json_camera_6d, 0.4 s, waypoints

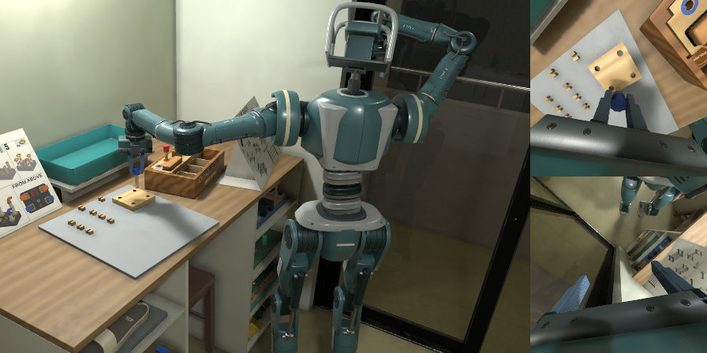R 401 -387 1800, -8 90 43, -88 14 -46, 110. L -450 -23 1658, -9 90 43, 97 -2 23, 24. Base. Camera 869, 7 -90 -43
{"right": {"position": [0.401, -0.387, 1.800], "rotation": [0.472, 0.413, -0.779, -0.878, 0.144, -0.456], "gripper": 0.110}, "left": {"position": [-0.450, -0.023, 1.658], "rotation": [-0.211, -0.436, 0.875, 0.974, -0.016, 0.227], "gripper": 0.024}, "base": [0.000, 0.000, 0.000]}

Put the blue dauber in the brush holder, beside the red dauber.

{"right": {"position": [0.401, -0.387, 1.800], "rotation": [0.472, 0.413, -0.779, -0.878, 0.143, -0.456], "gripper": 0.110}, "left": {"position": [-0.413, -0.116, 1.767], "rotation": [-0.598, -0.383, 0.704, 0.798, -0.200, 0.569], "gripper": 0.000}, "base": [0.000, 0.000, 0.000]}
